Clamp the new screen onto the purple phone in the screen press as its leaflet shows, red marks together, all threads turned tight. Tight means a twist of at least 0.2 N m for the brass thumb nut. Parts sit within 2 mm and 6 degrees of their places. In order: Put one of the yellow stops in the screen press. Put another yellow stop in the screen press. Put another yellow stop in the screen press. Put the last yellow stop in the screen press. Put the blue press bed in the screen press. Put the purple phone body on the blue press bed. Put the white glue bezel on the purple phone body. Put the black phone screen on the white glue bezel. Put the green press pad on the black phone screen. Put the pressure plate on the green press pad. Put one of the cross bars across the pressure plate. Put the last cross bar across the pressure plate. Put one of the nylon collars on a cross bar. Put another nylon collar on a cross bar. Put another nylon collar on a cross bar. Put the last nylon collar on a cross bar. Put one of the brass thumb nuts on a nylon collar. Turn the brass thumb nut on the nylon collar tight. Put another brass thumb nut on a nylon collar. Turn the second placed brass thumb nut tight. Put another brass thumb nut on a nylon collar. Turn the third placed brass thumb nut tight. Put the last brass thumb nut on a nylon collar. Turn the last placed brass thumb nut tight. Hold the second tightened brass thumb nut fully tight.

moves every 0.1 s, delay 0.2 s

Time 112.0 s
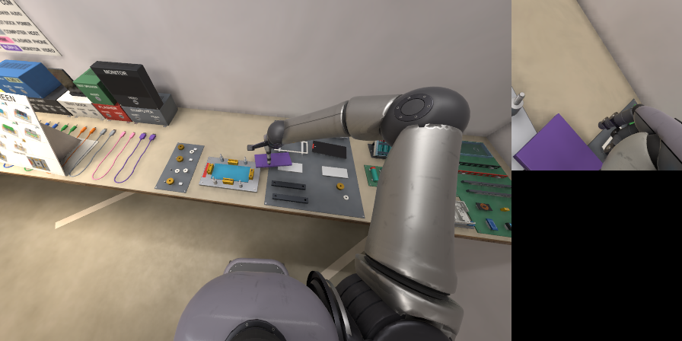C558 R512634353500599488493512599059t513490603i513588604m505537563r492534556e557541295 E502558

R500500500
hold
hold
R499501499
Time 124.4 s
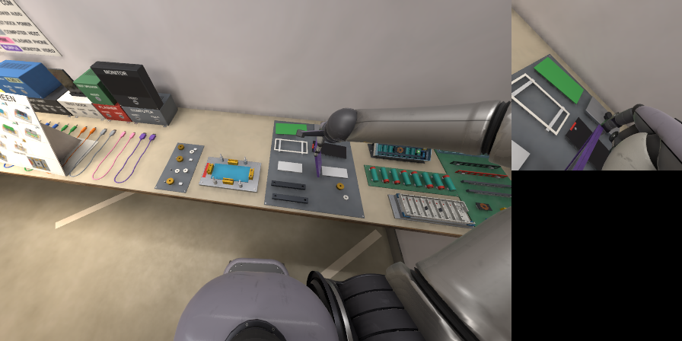C558 R551608342500600500534500594045t514500605i511578605m505538553r491536547e582526266 E502558

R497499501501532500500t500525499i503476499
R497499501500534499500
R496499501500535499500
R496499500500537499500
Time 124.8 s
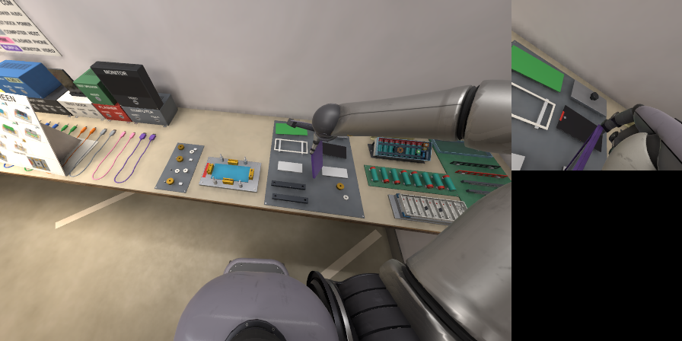C558 R551607343500600501563500578045t514500605i512578605m505538553r491536547e575524271 E502558

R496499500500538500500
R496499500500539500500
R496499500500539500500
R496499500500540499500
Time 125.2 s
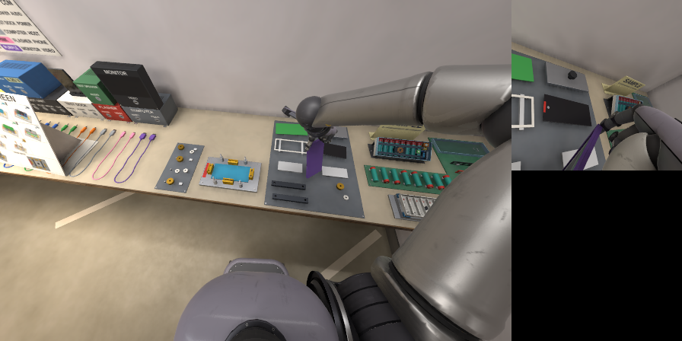C558 R550607343500600500589500546045t513500605i513578605m505538553r491536547e566523278 E502558

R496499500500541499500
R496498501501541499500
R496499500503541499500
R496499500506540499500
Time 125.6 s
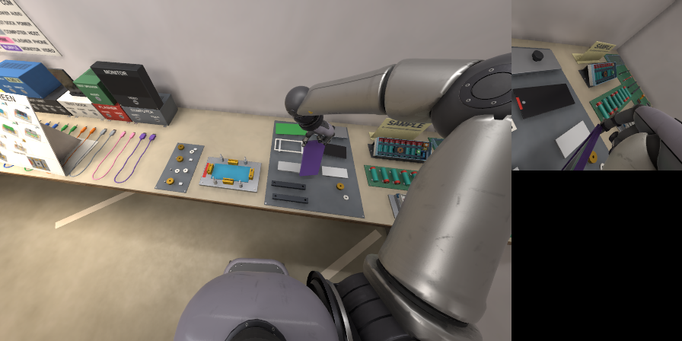C558 R549607343501600500600499503045t513500605i513578605m505538553r491536547e559526284 E502558

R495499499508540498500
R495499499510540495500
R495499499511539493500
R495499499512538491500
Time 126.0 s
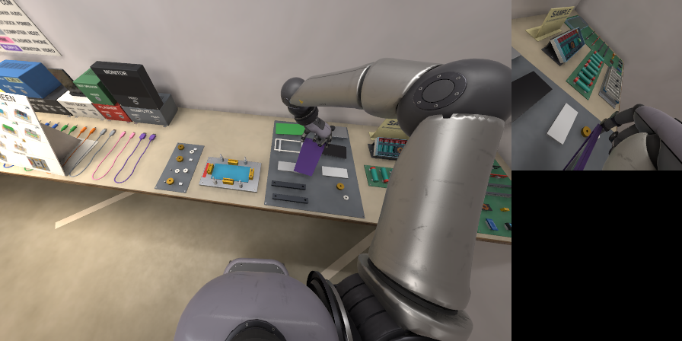C558 R548607344503600506591499459045t513500605i513578605m505538553r491536547e553530289 E502558

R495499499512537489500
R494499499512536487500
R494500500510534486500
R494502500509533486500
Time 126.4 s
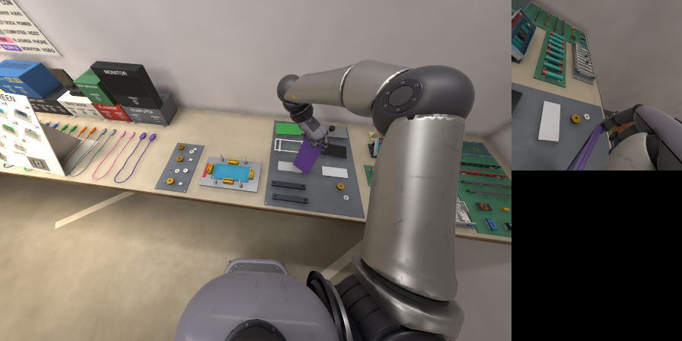C558 R548607344518597514566499425045t513500605i513578605m505538553r491536547e548533292 E502558

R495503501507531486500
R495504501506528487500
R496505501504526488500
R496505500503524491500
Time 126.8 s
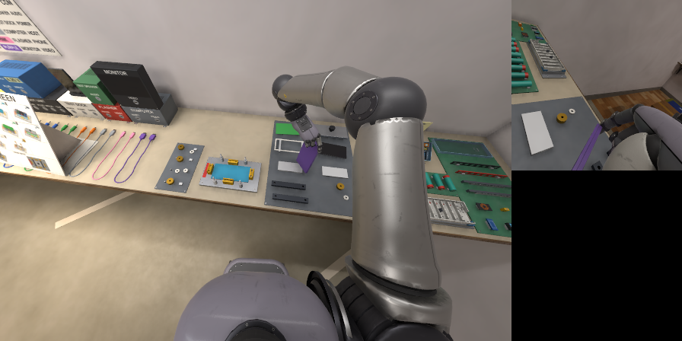C558 R547608344537592513535499406045t513500605i513578605m505538553r491536547e542538296 E502558

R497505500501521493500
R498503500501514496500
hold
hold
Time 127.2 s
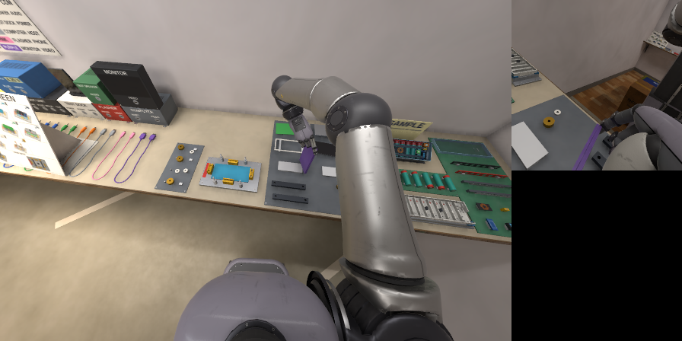C558 R546610344549587504510499400045t513500605i513578605m505538553r491536547e539546300 E502558

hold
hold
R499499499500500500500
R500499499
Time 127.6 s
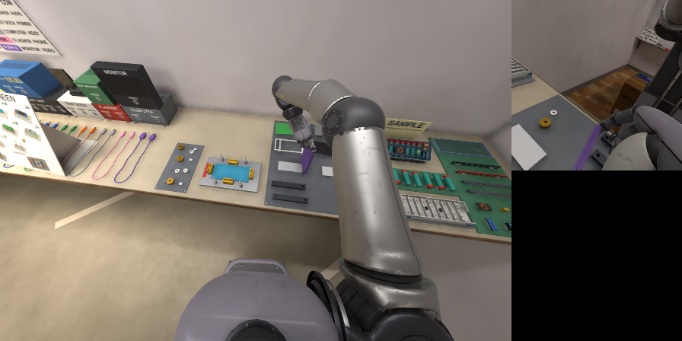C558 R546610345550587503506500400045t513500605i513578605m505538553r491536547e538548301 E502558

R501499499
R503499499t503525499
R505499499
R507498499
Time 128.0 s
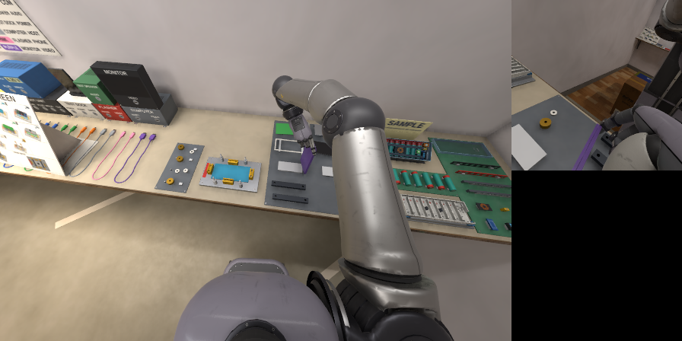C558 R546610345550587502506499400045t513500605i513578605m505538553r491536547e538549301 E502558

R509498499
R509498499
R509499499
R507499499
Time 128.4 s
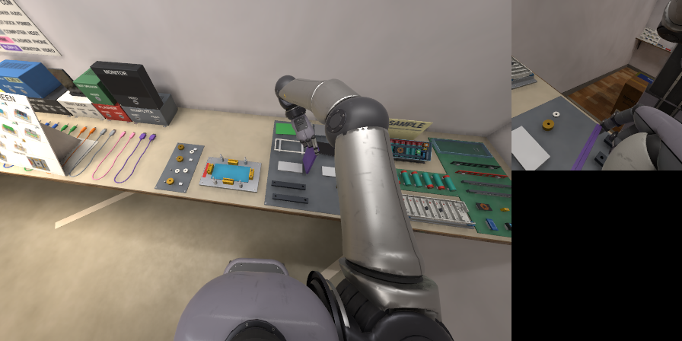C558 R549610345550587502506499400045t514500605i513578605m505538553r491536547e539548300 E502558

R505499499
R503499499
R501500499
R500501499
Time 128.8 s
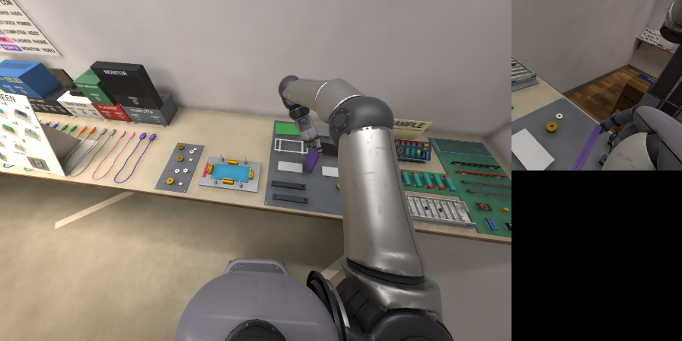C558 R551610345550587502506499400045t514500605i513578605m505538553r491536547e541548300 E502558

R500502499
R499503499
R499503499
R499503499
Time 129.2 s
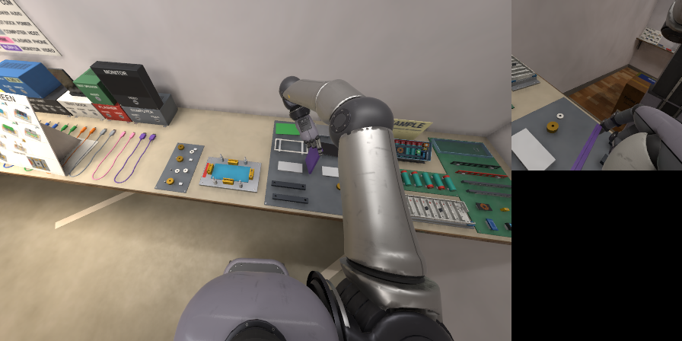C558 R552611345550587502506499400045t514500605i513578605m505538553r491536547e541548300 E502558

hold
R499501498
hold
Rt500525499
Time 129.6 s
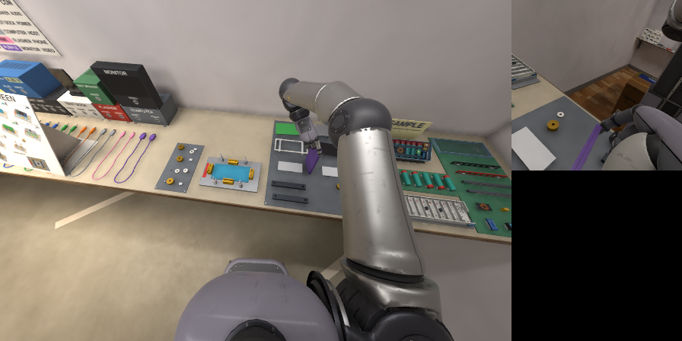C558 R552612345550587502506499400045t514500605i513578605m505538553r491536547e541549301 E502558

R499500499
hold
hold
hold
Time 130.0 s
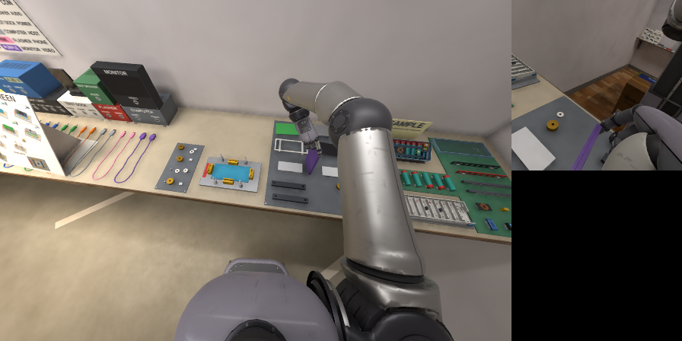C558 R552612345550587502506499400045t514500605i513578605m505538553r491536547e541549301 E502558

Rt500512501i500488501
Rt501500500i500499500
Rt500499500i500501500
Rt500498500i500503500
Rt500497500i500504500
Rt500493499i500507499m500499502r500499502
Rt499494499m500499506r500499504
Rm500499507r501498505
Rm500499506r501499505
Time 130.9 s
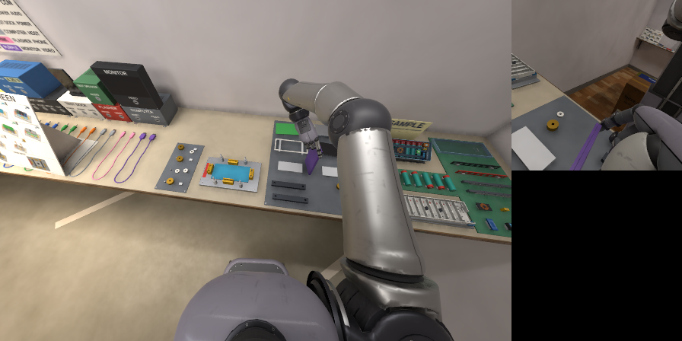C558 R552613345550587502506499400054t514494604i513585605m505538553r491536548e541549301 E502558

Rm500500504r500499504
Rr500500503
hold
Rm500500501
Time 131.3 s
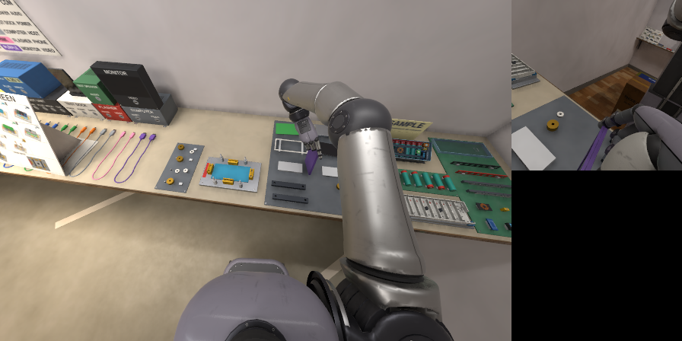C558 R552613345550587502506499400059t513491604i513588604m505536561r492534554e541549301 E502558

hold
hold
hold
hold
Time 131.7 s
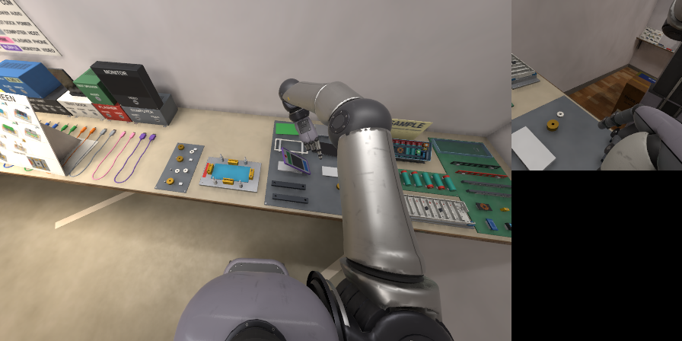C558 R552612345550587502506499400059t513491604i513588604m505536562r492534555e541549301 E502558

hold
hold
hold
R499500498500492502500t500499500i500501500
